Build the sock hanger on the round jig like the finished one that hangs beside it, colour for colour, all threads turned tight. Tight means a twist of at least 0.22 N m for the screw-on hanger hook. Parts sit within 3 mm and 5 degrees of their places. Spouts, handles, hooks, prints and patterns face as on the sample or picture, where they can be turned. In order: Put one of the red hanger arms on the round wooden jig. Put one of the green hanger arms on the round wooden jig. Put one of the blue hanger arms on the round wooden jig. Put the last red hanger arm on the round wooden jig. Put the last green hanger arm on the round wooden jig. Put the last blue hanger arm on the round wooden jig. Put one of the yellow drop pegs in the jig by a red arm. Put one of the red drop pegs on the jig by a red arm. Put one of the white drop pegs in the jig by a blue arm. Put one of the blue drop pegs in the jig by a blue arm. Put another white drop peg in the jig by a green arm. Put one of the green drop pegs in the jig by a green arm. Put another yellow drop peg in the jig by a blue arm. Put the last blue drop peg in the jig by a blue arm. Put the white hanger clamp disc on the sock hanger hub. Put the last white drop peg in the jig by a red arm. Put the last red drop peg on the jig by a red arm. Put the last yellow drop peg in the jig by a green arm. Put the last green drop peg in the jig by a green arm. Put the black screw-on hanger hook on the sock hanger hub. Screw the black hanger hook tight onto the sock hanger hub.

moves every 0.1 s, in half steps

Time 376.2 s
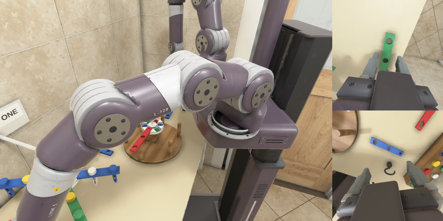C534 R511628493500600500473500596094e514501489 L437655291500600500470500404046e475544313

L504520502
L504542502
L504548502
L502538501
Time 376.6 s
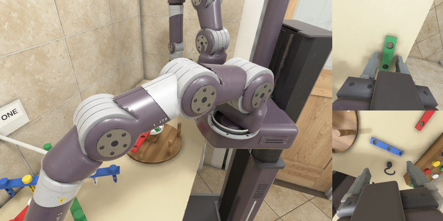C534 R511628493500600500473500596094e514501489 L437663291500600500470500404046e475550313

L502520501
hold
hold
hold
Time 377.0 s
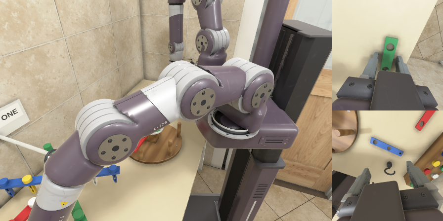C534 R511628493500600500473500596094e514501489 L437665291500600500470500404046e475553313

L501498498500498500460
L501500498500498500460
L502500501500500500465
hold
hold
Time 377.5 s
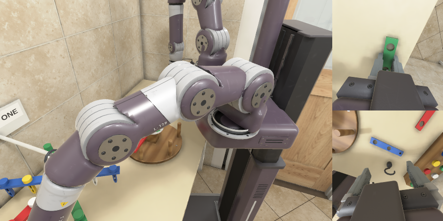C534 R511628493500600500473500596094e514501489 L437665291500600500471500404025e475553313

hold
L503476499500504500500
L503450499500510500500
L500412500500524500500
